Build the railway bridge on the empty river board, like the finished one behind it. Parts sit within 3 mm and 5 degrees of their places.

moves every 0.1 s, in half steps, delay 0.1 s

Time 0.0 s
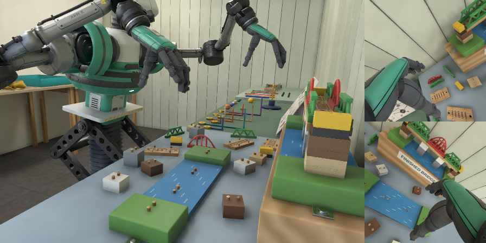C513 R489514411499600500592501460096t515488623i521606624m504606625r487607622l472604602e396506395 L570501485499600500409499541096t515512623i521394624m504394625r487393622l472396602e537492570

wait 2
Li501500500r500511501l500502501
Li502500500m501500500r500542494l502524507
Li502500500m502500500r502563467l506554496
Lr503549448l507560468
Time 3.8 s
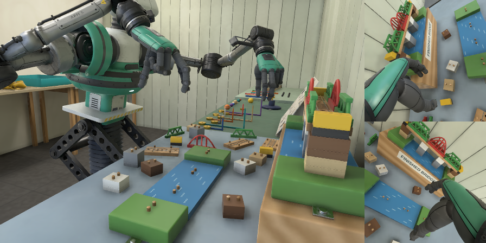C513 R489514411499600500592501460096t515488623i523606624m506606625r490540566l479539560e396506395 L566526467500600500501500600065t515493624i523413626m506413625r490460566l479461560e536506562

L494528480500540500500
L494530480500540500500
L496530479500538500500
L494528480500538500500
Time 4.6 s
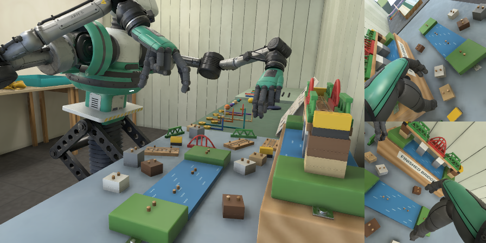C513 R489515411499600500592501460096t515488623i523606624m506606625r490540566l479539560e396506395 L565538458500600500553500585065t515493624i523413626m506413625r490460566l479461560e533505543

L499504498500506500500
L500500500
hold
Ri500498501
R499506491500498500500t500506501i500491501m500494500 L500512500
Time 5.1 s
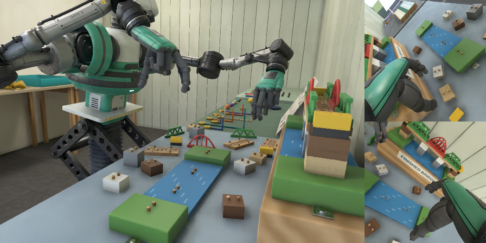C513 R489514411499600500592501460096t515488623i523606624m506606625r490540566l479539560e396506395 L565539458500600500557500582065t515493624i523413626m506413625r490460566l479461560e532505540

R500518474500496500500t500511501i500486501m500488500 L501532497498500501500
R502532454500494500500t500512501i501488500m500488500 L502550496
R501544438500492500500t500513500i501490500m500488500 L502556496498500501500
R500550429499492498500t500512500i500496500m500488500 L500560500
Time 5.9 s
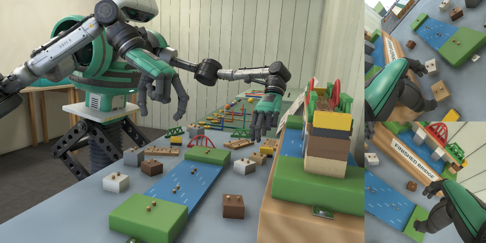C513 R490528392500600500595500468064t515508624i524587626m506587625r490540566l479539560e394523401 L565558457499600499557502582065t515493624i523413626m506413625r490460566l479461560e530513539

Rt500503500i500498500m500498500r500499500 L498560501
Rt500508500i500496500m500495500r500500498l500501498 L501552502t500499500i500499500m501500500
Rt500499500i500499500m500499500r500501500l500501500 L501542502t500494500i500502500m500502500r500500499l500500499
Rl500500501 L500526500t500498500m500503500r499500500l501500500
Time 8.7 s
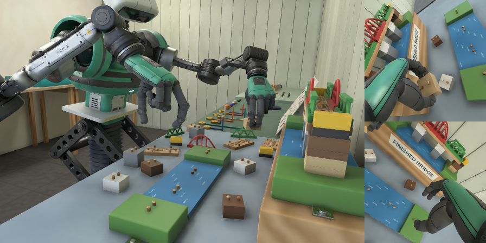C513 R490530389500600500595500469059t515510624i524584626m506583625r490540566l479539560e394524402 L554544447500600499503501600045t516484624i523423625m506424625r490458556l478458551e533512548

L475514475499462498500
L473514477500462500500
L473516477500462500500
L472516475500462500500
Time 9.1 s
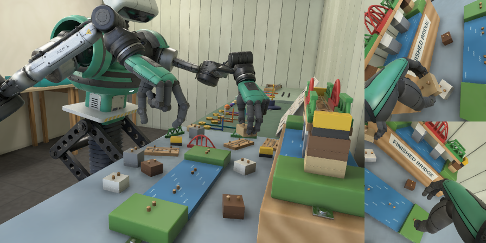C513 R490530389500600500595500469059t515510624i524584626m506583625r490540566l479539560e394524402 L549547442500600499475501597045t516484624i523423625m506424625r490458556l478458550e532514547

L475516475498460501500e491500475
L473514477498462501500
L473514477499462498500
L473516477500462500500
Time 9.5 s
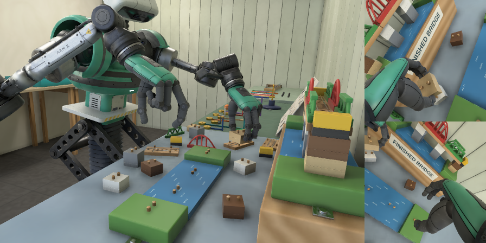C513 R490530389500600500595500469059t515510624i524584626m506583625r490540566l479539560e394524402 L544551436500600499449501586045t516484624i523423625m506424625r490458556l478458550e530515542

L475516475500462500500
L475516475500462500500
L473514477500460500500e477496453
L473514477499462498500e479482452
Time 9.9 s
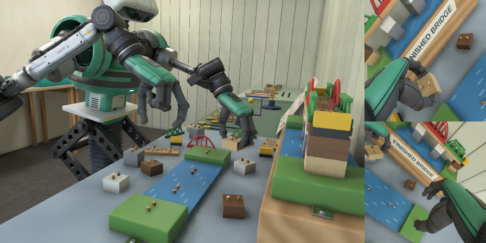C513 R490530389500600500595500469059t515510624i524584626m506583625r490540566l479539560e394524402 L538554431500600500427500568045t516484624i523423625m506424625r490458556l478458550e526516533

L475514475499462498500e479476452
L478512481500468500500e480478456
L484508486500476500500e481484467
R500498500 L490502492500486500500e487488480
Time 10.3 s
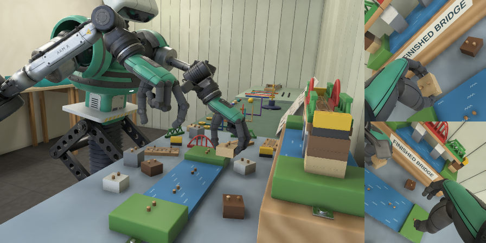C513 R490531389500600500595500469059t515510624i524584626m506583625r490540566l479539560e394524402 L533558426500600500411500546045t516484624i523423625m506424625r490458556l478458550e521513523

L495500496500494500500
L500500500
hold
hold
B499498500
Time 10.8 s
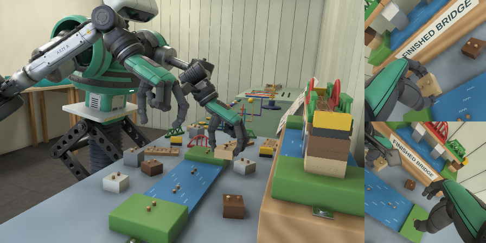C513 R490530389500600500595500469059t515510624i524584626m506583625r490540566l479539560e394524402 L532558425500600500408500540045t516484624i523423625m506424625r490458556l478458550e519511520

B498493500
B496486500
L496500498 B494479500
B492472500
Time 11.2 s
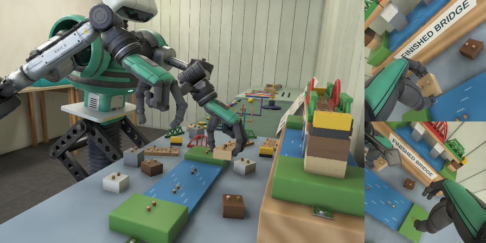C513 R488530387500600500595500469059t515510624i524584626m506583625r490540566l479539560e392524400 L530558423500600500408500540045t516484624i523423625m506424625r490458556l478458550e517511518

B491467500
B490462500
B488458500
B487455500
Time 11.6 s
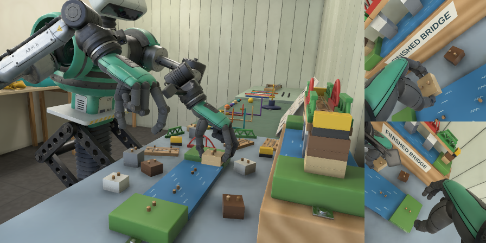C513 R479530376500600500595500469059t515510624i524584626m506583625r490540566l479539560e383524389 L521559412500600500409500540045t516484624i523423625m506424625r490458556l478458550e509511507

B487453500
B487452500
B486453500
B487454499
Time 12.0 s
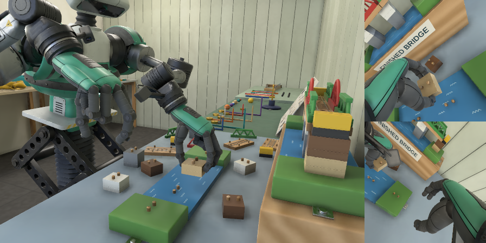C513 R466530360500600500595500469059t515510624i524584626m506583625r490540566l479539560e370524373 L508558396500600500409500540045t516484624i523423625m506424625r490458556l478458550e495511491

B488456499
B489460500
B489464500
B491469500
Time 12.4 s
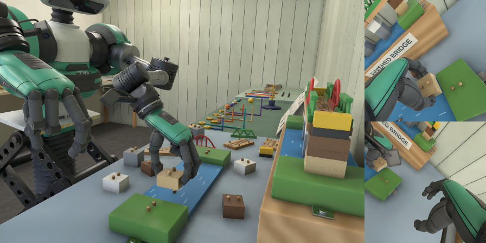C513 R453531344500600501595500469059t515510624i524584626m506583625r490540566l479539560e357524358 L495559381500600500409500540045t516484624i523423625m506424625r490458556l478458550e483511476

B493475500
B495483500
B497489500
hold
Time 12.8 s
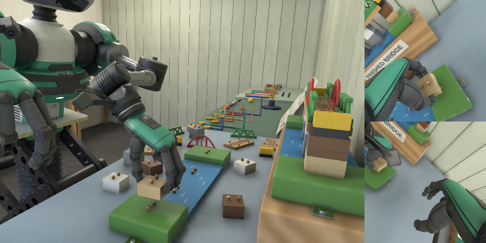C513 R445531335500600501595500469059t515510624i524584626m506583625r490540566l479539560e350524349 L487559372500600500409500540045t516484624i523423625m506424625r490458556l478458550e476511467

hold
hold
E507500
E523499
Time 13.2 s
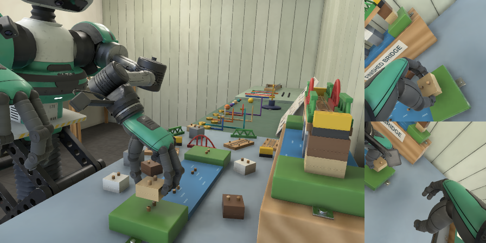C513 R445530335500600500595500469059t515510624i524584626m506583625r490540566l479539560e349524348 L487559371500600500409500540045t516484624i523423625m506424625r490458556l478458550e475511466

E536499
E535499
hold
hold
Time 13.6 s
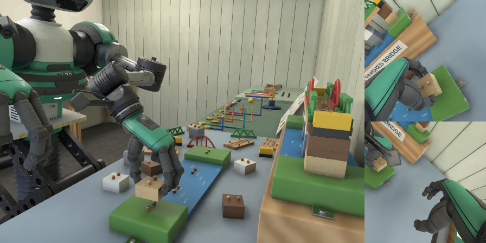C513 R445530335500600500595500469059t515510624i524584626m506583625r490540566l479539560e349524348 L487559371500600500409500540045t516484624i523423625m506424625r490458556l478458550e475511466

hold
hold
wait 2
L500502500
L499518503503500501500e499496498
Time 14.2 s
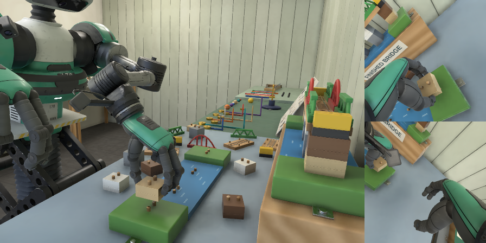C513 R445530335500600500595500469059t515510624i524584626m506583625r490540566l479539560e349524348 L487559371500600500409500540045t516484624i523423625m506424625r490458556l478458550e475511466

L495534504505502502500e500490496
L497532503504502500500
L501522502
L500516500
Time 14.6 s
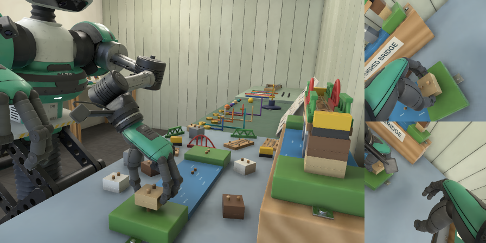C513 R445531335500600500595500469059t515510624i524584626m506583625r490540566l479539560e349524348 L487564372499600503409498541045t516484624i523423625m506424625r490458556l478458550e475510466

L500512500
hold
L501502502
hold
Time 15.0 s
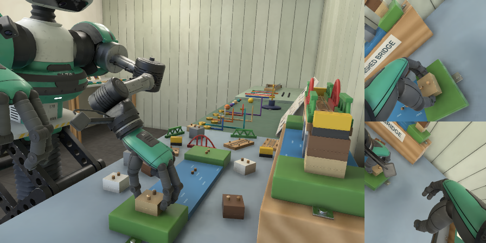C513 R445530335500600500595500469059t515510624i524584626m506583625r490540566l479539560e349524348 L487567372499600503409498541045t516484624i523423625m506424625r490458556l478458550e474512466

hold
Lt500490499i500504500m500505499
L500498500t500497500i500501500m500502500
Lt500501500i500499500m500499500
Lt500501500i500499500m500499500
Lt500501500i500498500m500498500
L498498501t500502500i500497500m500498500
Lt500505500i500494500m500494500r500501502l500501501
L498494501t500507500i500493500m500492500r501503503l501503503
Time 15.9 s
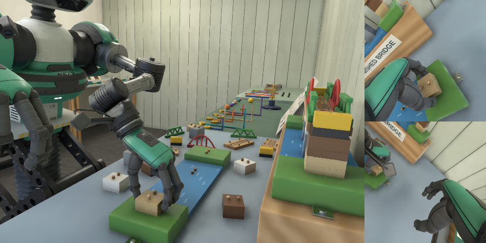C513 R445530335500600500595500469059t515510624i524584626m506583625r490540566l479539560e349524348 L487567372499600503409498541051t516487624i524421625m506421625r490458556l478458550e474512466

L500474500r500501506l500501504
L502452505i500497500r500501504l501501503
L511446530500502500500l501500505
L519452559500506500500r500500502
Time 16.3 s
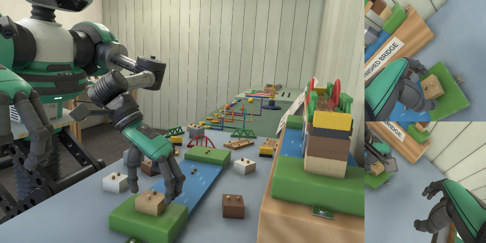C513 R445530335500600500595500469059t515510624i524584626m506583625r490540566l479539560e349524348 L487561372500600503409499541064t515493624i524414625m506414625r490460561l478460554e475510466

L530470583500508500500r500500502l500500504e554488583
L536484598501510502500r500500502l500500502
L539494603501510502500r500500502
L539496603501510502500r500500502
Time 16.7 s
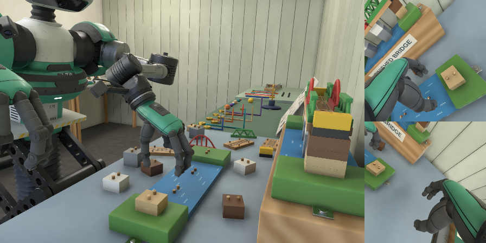C513 R445530335500600500595500469059t515510624i524584626m506583625r490540566l479539560e349524348 L492554388500600502411499546065t516494624i524413625m506413625r490460564l478461559e486507482

L537496604501510502500r500500502e527496615
L538494606500510500500e517490617
L538494606500510500500e506492618
L537494604501510502500e496492615
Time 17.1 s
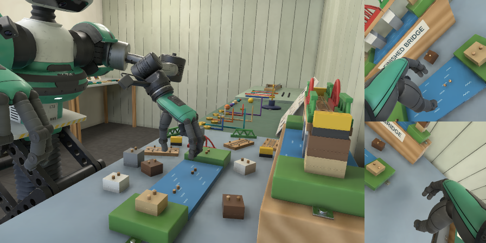C513 R445530335500600501595500469059t515510624i524584626m506583625r490540566l479539560e349524348 L500553410501600501415500553065t516494624i524413625m506413625r490460566l478461559e491507507

L539494603501510502500e486490613
L539492603498510501500e477486611
L539494603498508501500e468484610
L537496604501508502500
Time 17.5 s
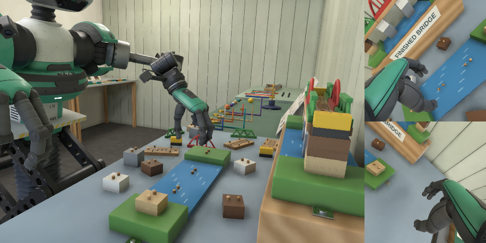C513 R445530335500600500595500469059t515510624i524584626m506583625r490540566l479539560e349524348 L508551432501600501419500559065t516494624i524413625m506413625r490460566l479461559e489505532

L537494604501510502500
L537494599500510500500
L530494579500508500500
L520496555
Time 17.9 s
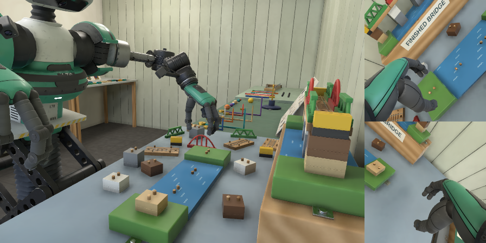C513 R445530335500600500595500469059t515510624i524584626m506583625r490540566l479539560e349524348 L516550454500600500423500564065t516494624i524413625m506413625r490460566l479461559e479502553

L510498528500502500500
hold
hold
L500500500
